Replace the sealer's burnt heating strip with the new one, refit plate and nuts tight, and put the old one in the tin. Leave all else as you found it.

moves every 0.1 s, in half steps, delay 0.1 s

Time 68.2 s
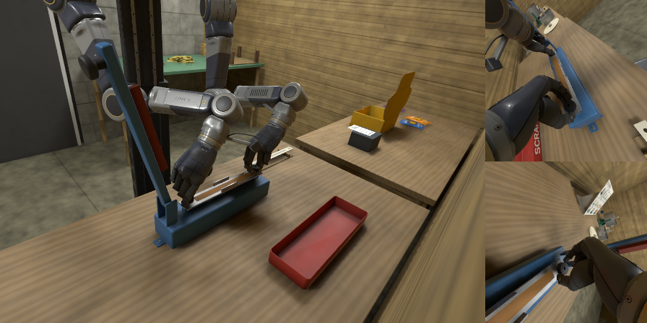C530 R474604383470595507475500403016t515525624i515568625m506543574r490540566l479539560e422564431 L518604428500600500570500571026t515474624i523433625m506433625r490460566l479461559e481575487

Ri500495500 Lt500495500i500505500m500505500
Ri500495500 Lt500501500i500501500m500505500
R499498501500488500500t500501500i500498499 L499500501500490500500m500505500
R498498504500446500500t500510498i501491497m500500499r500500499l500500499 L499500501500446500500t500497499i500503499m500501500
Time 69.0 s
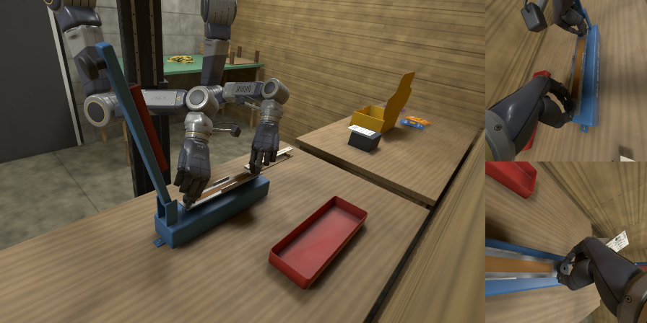C530 R474604383472595487541500409011t517527624i515562625m506543571r490540563l479539557e406572435 L518605428500600501510499600018t512471624i524437625m506439625r490460564l479461558e474577502

R491498505500412500500m500500497l501501498 L496496498499412499500t506479494r500500497
R491500503500414500500t499519494i503479492m500500497r500500497l500501498 L496496498499414499500r500500497l500500498
R490500501500414500500 L494496497499414499500r500500497l500500498
R489500500501412499500m500500497r500501497l500500498 L494496497499412499500
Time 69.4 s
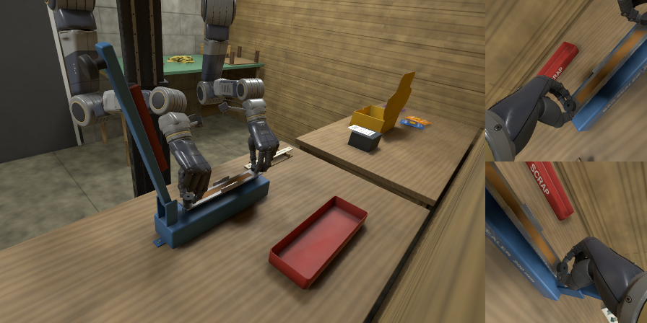C530 R474604384486595472590501456010t517528624i516563625m506544567r490540560l479540554e392576441 L518605428500600501445499583017t512471624i524437625m506440625r490460560l479461555e471576516

R489500497501412499500 L496496496499410499500t507478493r500499497l500499498
R489500497500410500500i504479492m500500497r500501498l500501498 L494496494499410499500
R490498496500414500500 L494496494499416499500
R492496494501446499500 L496492493499446499500r499499499l500499499
